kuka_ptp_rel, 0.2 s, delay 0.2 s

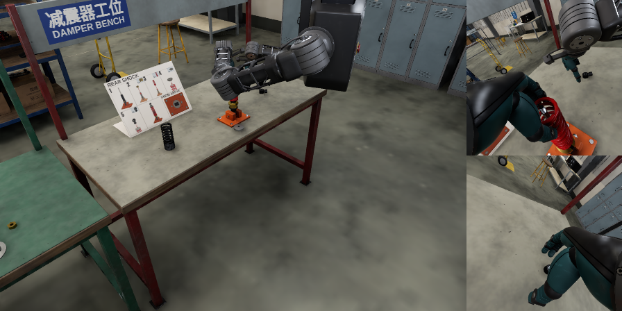R joints 6 38 -11 103 3 -94 73, 483 -455 973, -8 -3 -100, 47 -88 -1, 77, tips 15 1 124, 24 92 125, 7 93 125, -10 40 66. L joints 62 1 -76 75 61 -53 17, 498 -220 1079, -15 -16 -98, -56 82 -5, 46, tips 15 -13 125, 23 -74 126, 6 -73 126, -10 -43 55. Torso joints 520. Base. Camera -116 1250 1748, 31 -74 -60, -93 -37 -3

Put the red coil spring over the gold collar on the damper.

R: GRIP(76.7)
L: PTP_REL {A1 -0.54, A2 0.10, A3 -0.26, A4 -0.05, A5 -0.37, A6 0.50, A7 -0.06}
L: GRIP(30.6)
